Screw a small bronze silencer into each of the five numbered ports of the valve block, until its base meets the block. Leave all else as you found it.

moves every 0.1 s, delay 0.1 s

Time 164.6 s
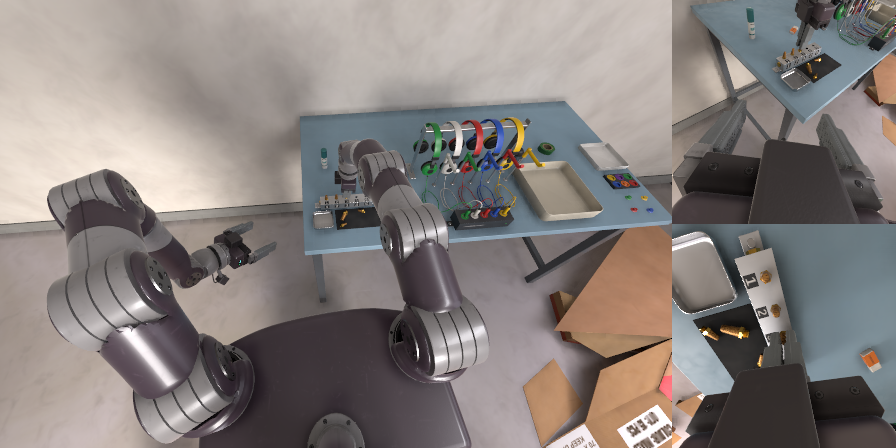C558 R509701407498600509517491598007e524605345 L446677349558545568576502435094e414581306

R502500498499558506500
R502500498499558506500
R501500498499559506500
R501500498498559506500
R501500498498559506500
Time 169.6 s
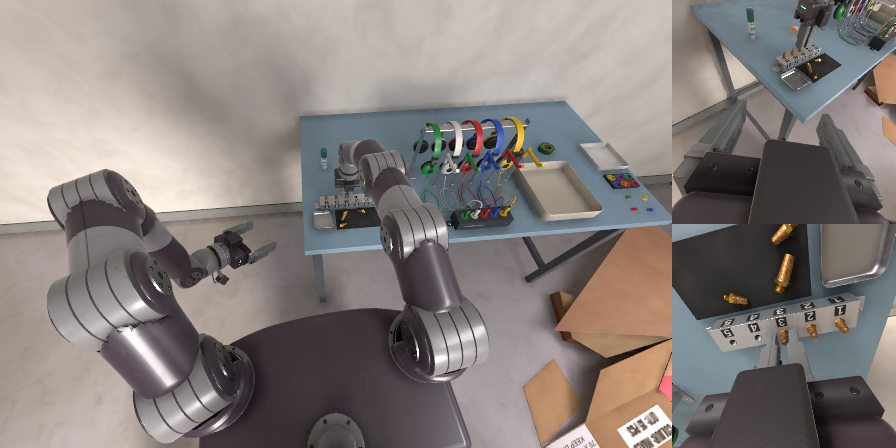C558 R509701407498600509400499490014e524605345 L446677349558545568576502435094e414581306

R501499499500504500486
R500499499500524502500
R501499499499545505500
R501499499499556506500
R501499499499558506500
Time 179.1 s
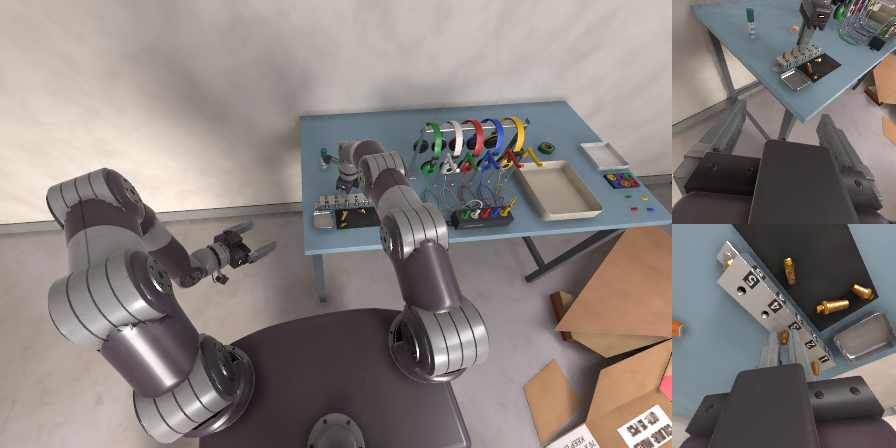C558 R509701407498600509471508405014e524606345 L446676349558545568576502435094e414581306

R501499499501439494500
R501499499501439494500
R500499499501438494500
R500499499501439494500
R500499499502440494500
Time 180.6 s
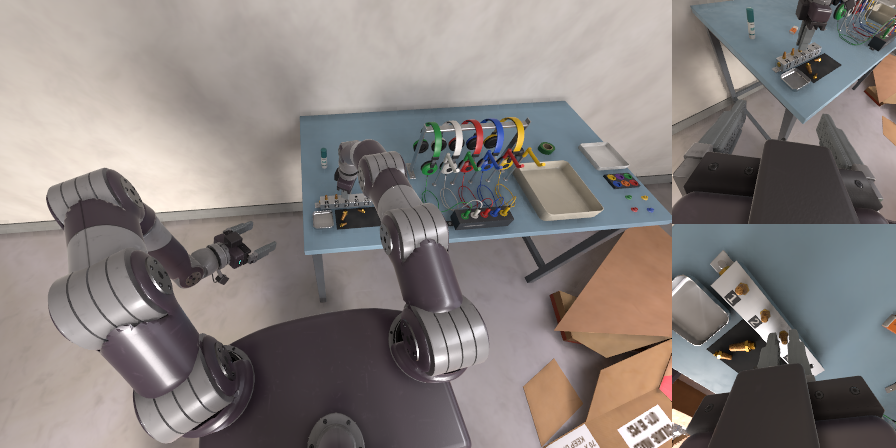C558 R509702407498600509532492594014e524605345 L446676349558545568576502435094e414581306

hold
R501499498500519502486
R501499498500538504500
R501499499499546505500
R501499499499542505515
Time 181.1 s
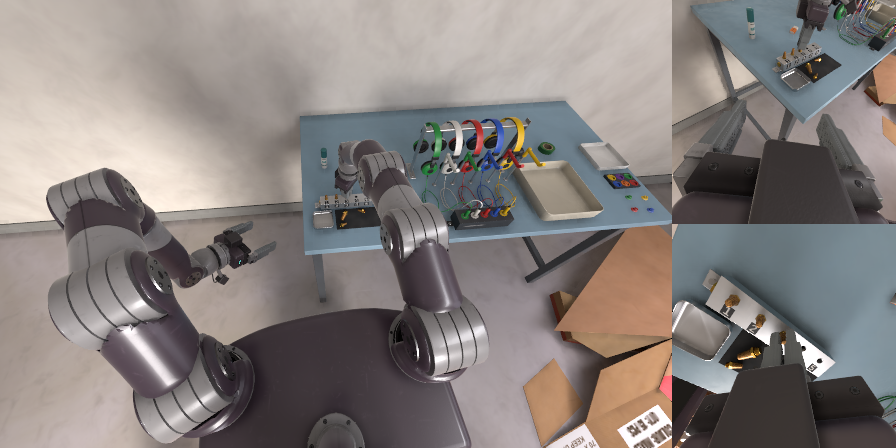C558 R510702407498600509567494574007e524605345 L446676349558545568576502435094e414581306

R500499499499524504500
R500500499500504502500
R500501500500493501500
R500502500500491501500
R499502501499491502500
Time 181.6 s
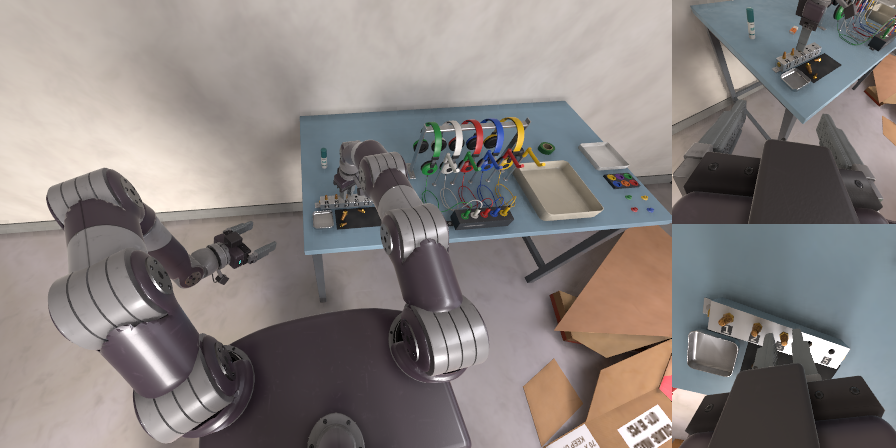C558 R509702407496600509578498563023e525606345 L446676349558545568576502435094e414581306

R498503501499491502500
R499502500500494501500
hold
hold
R501500499500505500497
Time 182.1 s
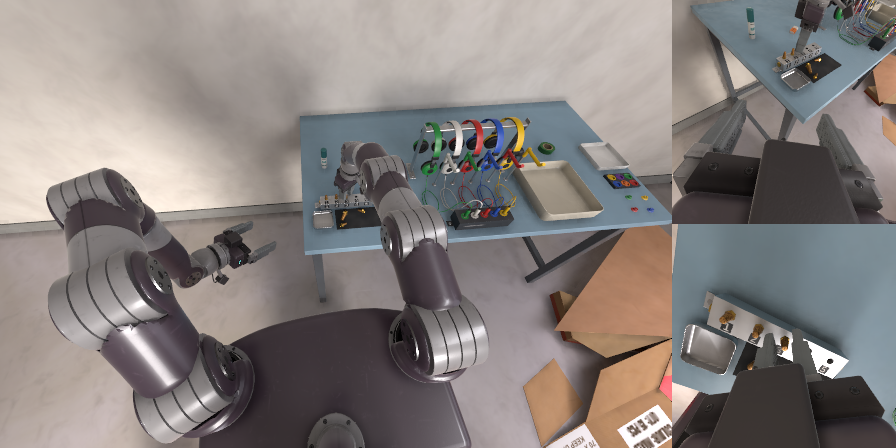C558 R509703408493599508571500570023e526609345 L446676349558545568576502435094e414581306

R501502500500511501500
R500503500500514501500
R500503499500513500500
hold
R501499499501502500500
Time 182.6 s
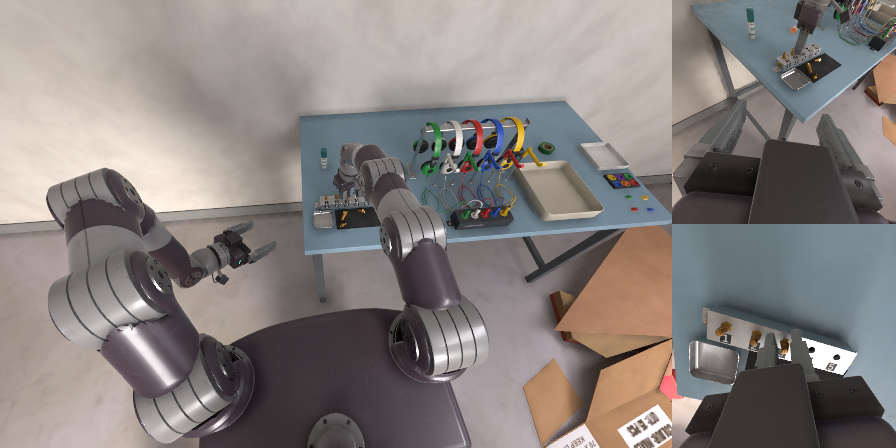C558 R509705408494599508583500556019e525610345 L446676349558545568576502435094e414581306

hold
R501499499500500500480
hold
hold
R500499499
R500499499500503501500
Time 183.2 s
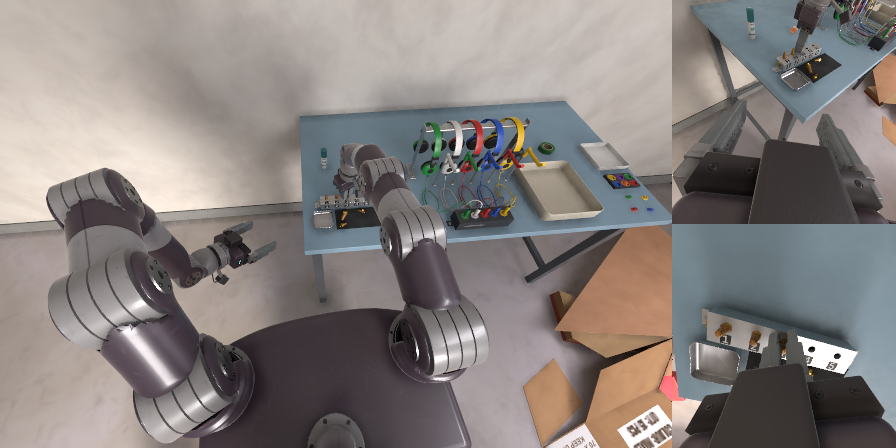C558 R509705408494599509583500555011e525610345 L446676349558545568576502435094e414581306

R501499499500509501500
R501499499500513500500
R501499499500515500500
R501499499500513500500
R500499499500495500500
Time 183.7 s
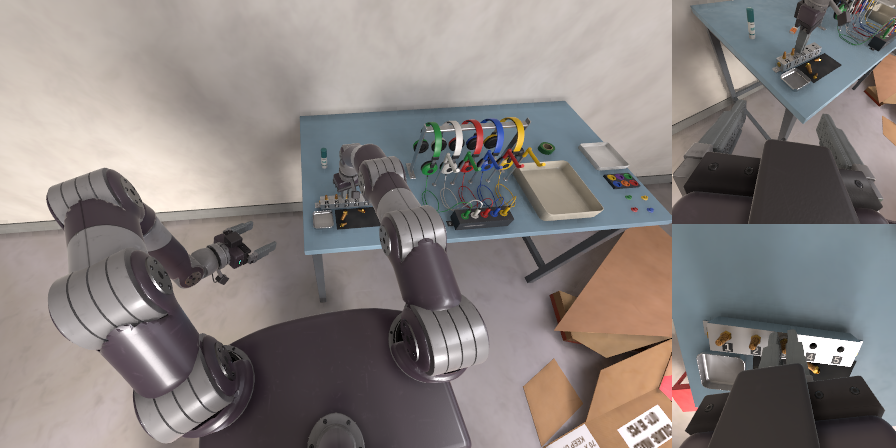C558 R509705408496599510592500538011e525609345 L446676349558545568576502435094e414581306

hold
hold
hold
R501499499
R501499499500500500511
hold
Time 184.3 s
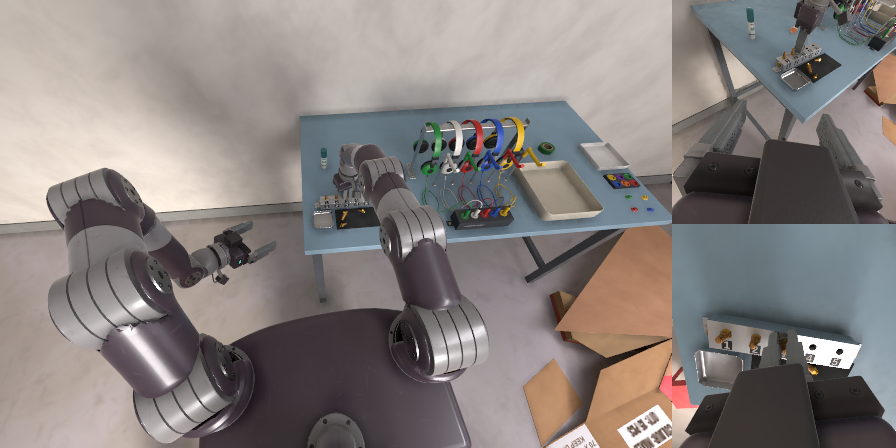C558 R509705408495599509589500546011e525610345 L446676349558545568576502435094e414581306

hold
hold
R500494498
R500486498
R500482494500500500506
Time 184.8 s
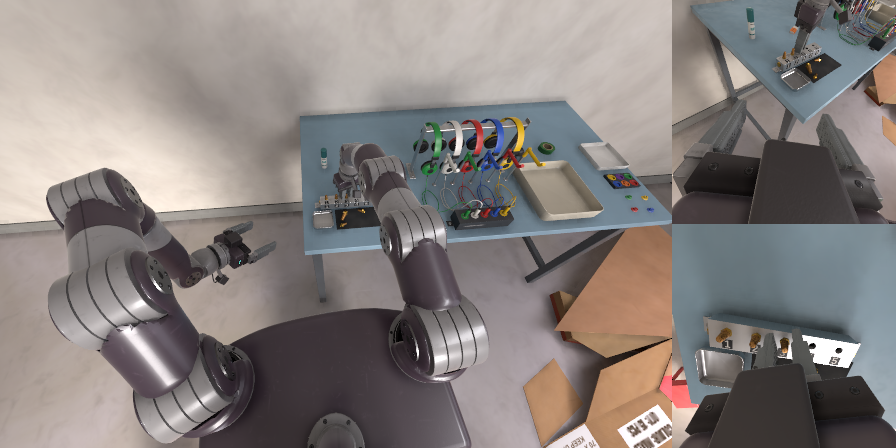C558 R509704408495599509589500546022e525609345 L446676349558545568576502435094e414581306

R500483486499499500500
R500487475498498499507
R500492468497498498500
R499497462496497498507
R499501458496497498500
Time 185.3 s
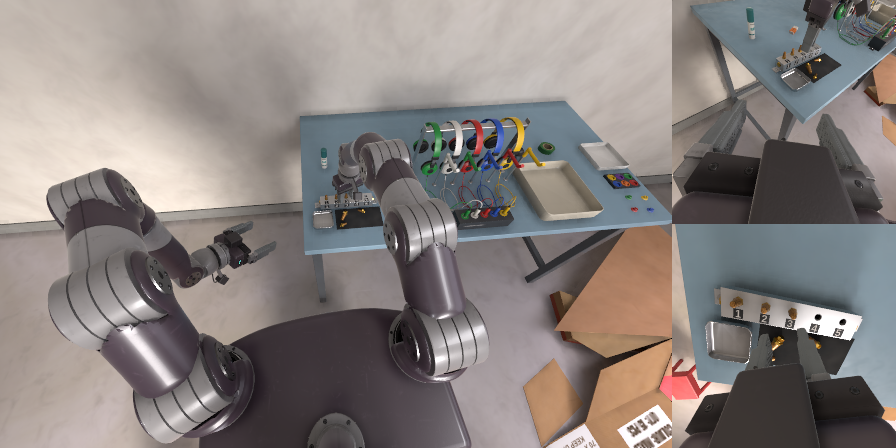C558 R509697395497600506587500549042e524593341 L446676349558545568576502435094e414581306

R499506458496497498500
R499511461496497498500
R499515469496497498500
R500517480
R500513491
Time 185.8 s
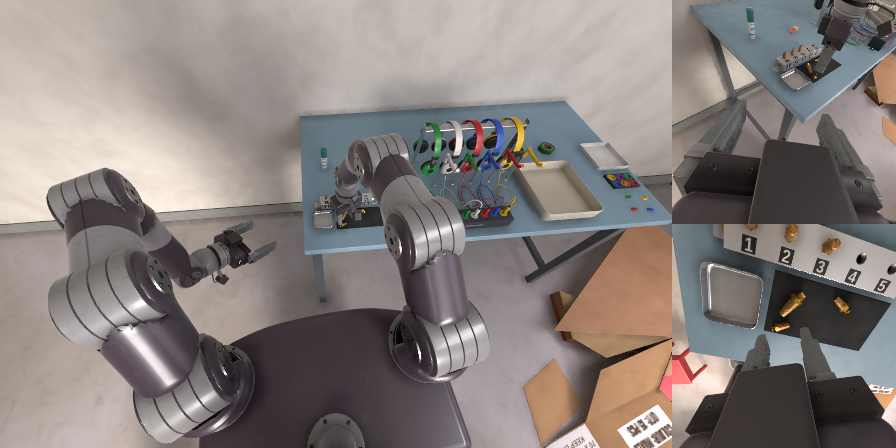C558 R508703379500600501585499553042e521590338 L446676349558545568576502435094e414581306

R501506496
hold
hold
hold
R500505500499500500497
R499511500
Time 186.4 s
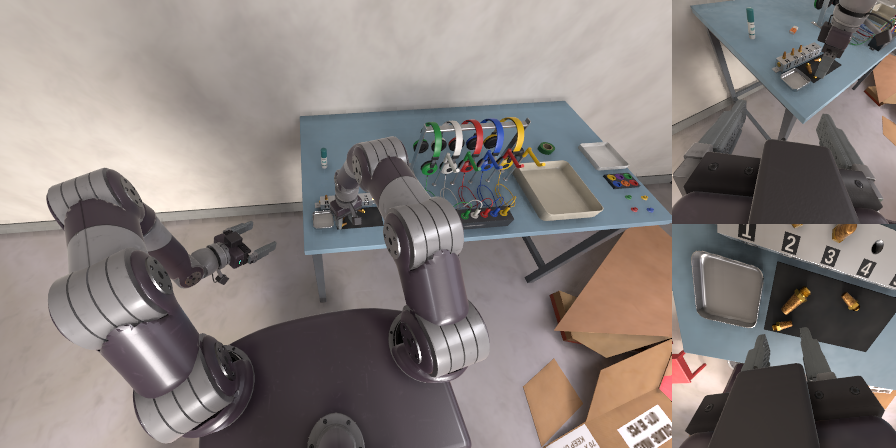C558 R508705378500600500585500553042e521591338 L446676349558545568576502435094e414581306

R499514500
R500512499
R500508499
R501505499
hold
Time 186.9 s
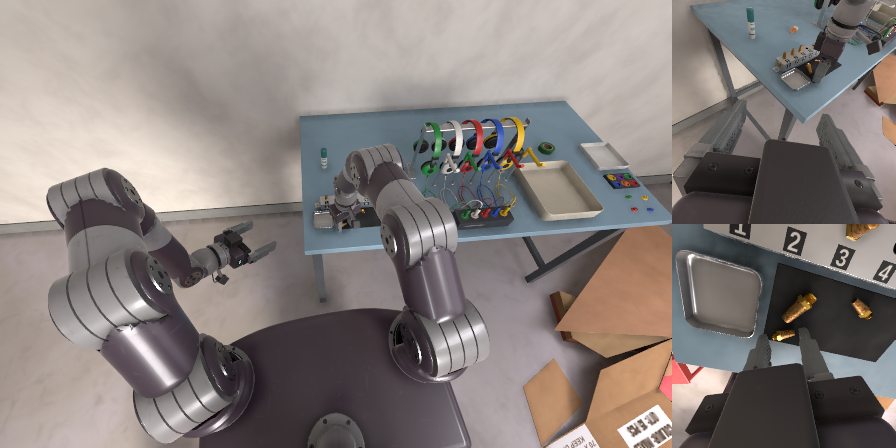C558 R508711378500600499585500553039e520597339 L446676349558545568576502435094e414581306

hold
R500500499500500501468
hold
hold
hold
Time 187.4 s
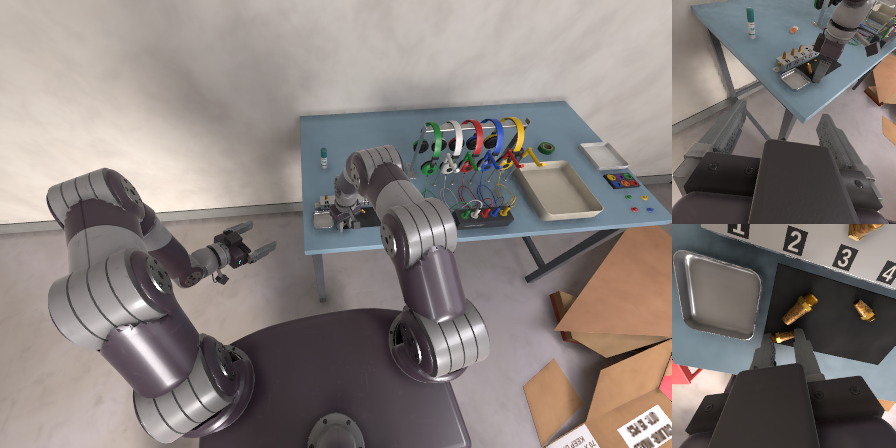C558 R508712378499600499585501553027e520597339 L446676349558545568576502435094e414581306

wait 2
R506496500500511500500
R512493500500523500500
R517492501500534500500
R520495502500541500500
R522498503500544500500
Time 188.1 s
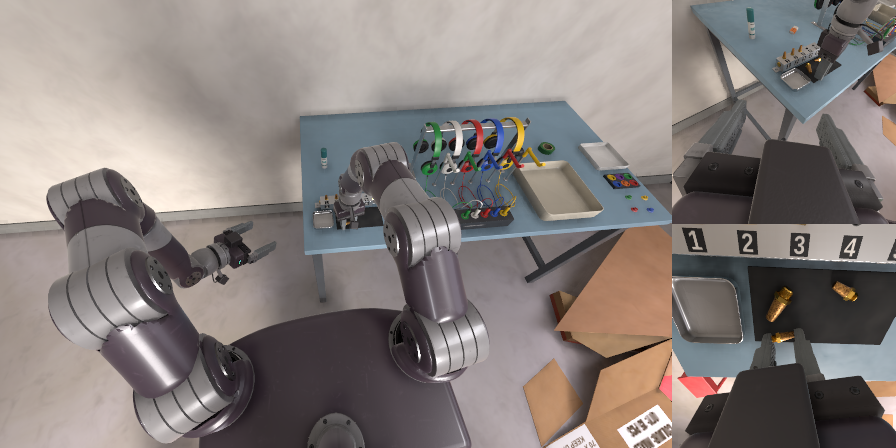C558 R513710379500600500598501519027e524595340 L446676349558545568576502435094e414581306

R522500503500543500500
R518503503500536500500
R513505502500527500500
R507504501500515500500
hold
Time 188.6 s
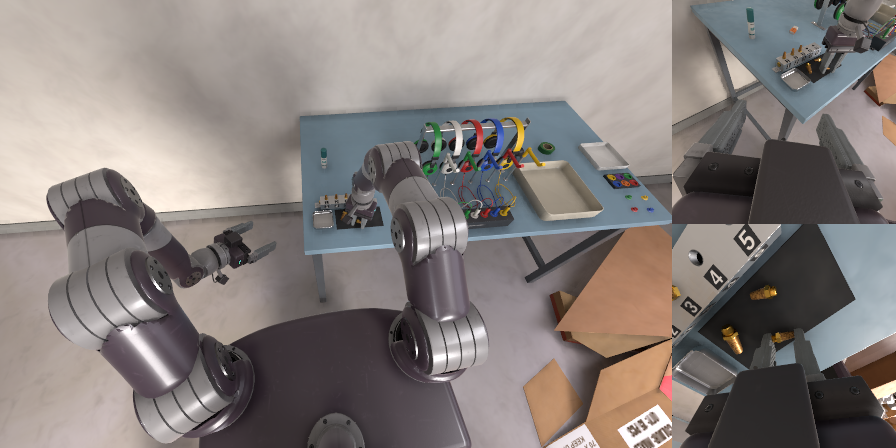C558 R521711380500600500591500459027e529596341 L446676349558545568576502435094e414581306

R501499499
hold
R500499499500500500515
hold
hold
